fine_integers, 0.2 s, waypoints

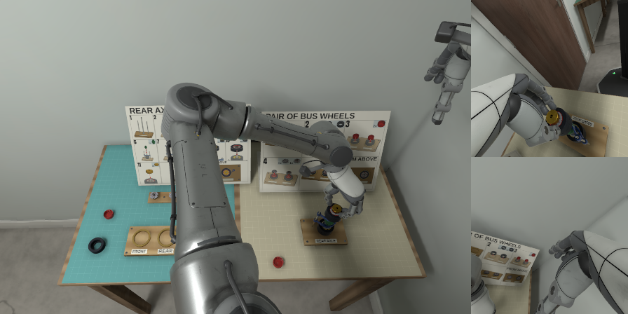R 605 48 554, 0 0 -100, 100 0 0, 104, tips 9 -10 133, 25 112 135, 7 113 135, -11 113 131. L 534 110 174, 0 2 -100, 29 96 2, 28, tips 15 -29 134, 26 -73 135, 7 -74 135, -11 -45 65. Base. Camera 80 224 908, 55 25 -80, 40 -92 -1
60475,4754,55367,-22207,-22213,45,10370,876,-996,13307,2490,11225,13492,653,11268,13534,-1139,11308,13135,53403,11041,17359,-4544,-31029,-251,2816,1504,-2907,13401,2632,-7327,13538,697,-7359,13523,-1074,-4486,6456,0,0,0

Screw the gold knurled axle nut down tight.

60478,4627,55358,-22212,-22212,27,10370,877,-993,13308,2491,11221,13493,655,11266,13535,-1140,11305,13136,53342,11004,17409,913,-31422,-5,3037,1504,-2707,13401,2532,-7427,13538,696,-7407,13522,-1074,-4386,7056,-38,38,-5
